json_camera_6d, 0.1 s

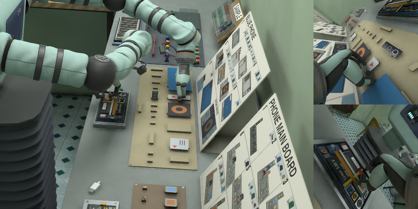R -157 -18 1622, -4 86 51, -97 9 -23, 6, tips 14 26 90, 15 53 92, 6 37 62. L 73 -20 1684, -6 85 52, 1 -52 85, 11, tips 14 -23 90, 15 -56 92, 5 -37 56. Base. Camera 853, 5 -86 -52
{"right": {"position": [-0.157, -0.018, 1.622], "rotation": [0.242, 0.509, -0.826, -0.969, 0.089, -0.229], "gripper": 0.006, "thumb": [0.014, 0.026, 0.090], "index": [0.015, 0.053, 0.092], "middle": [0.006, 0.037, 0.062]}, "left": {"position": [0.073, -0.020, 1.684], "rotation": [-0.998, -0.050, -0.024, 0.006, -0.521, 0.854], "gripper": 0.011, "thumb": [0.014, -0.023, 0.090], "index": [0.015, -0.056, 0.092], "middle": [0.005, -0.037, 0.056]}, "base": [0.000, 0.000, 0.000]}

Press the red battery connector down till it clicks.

{"right": {"position": [-0.158, -0.020, 1.620], "rotation": [0.470, 0.472, -0.746, -0.882, 0.220, -0.416], "gripper": 0.007, "thumb": [0.014, 0.026, 0.090], "index": [0.015, 0.053, 0.091], "middle": [0.006, 0.037, 0.062]}, "left": {"position": [0.073, -0.019, 1.684], "rotation": [-0.998, -0.050, -0.024, 0.006, -0.521, 0.854], "gripper": 0.000, "thumb": [0.014, -0.025, 0.089], "index": [0.015, -0.051, 0.090], "middle": [0.005, -0.037, 0.056]}, "base": [0.000, 0.000, 0.000]}
